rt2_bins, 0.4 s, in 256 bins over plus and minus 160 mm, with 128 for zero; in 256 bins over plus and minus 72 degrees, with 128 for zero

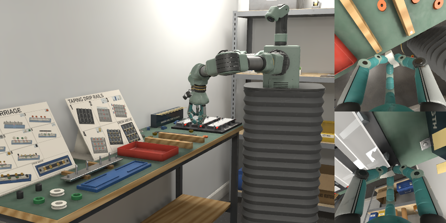R 528 -447 37, -7 -1 -100, 27 -96 -1, 17, tips 0 -16 146, 14 8 146, -14 8 145. L 405 269 118, 7 -11 -99, -24 -97 9, 16, tips 0 19 147, 11 -8 146, -12 -9 145. Base. Camera 61 2354 505, 23 -96 -16, -97 -23 0

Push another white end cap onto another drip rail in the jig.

0 129 135 128 128 128 128 253 128 128 128 127 128 127 128 127 128 128 128 128 128 128 128 254 128 128 128 128 128 128 128 128 128 128 128 128
